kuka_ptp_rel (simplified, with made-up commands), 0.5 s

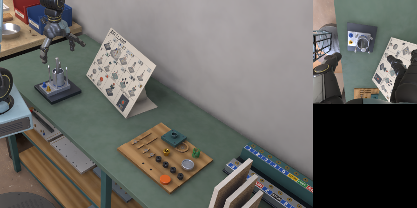R joints -33 8 4 131 0 36 23, 434 300 231, 5 2 -100, 97 25 6, 135, tips 0 -81 176, 30 124 157, 0 77 178, -30 124 157. Torso joints 566. Camera -98 -1224 1187, 48 63 -61, 84 -54 10

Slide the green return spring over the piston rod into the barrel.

PTP_REL {A1 8.84, A2 -2.45, A3 -5.23, A4 -1.29, A5 2.48, A6 4.82, A7 -12.33}
GRIP(103.5)
SET_thumb({thumb_x 0.0, thumb_y 9.9, thumb_z -0.2})
SET_middle({middle_x 0.0, middle_y -17.3, middle_z 0.0})
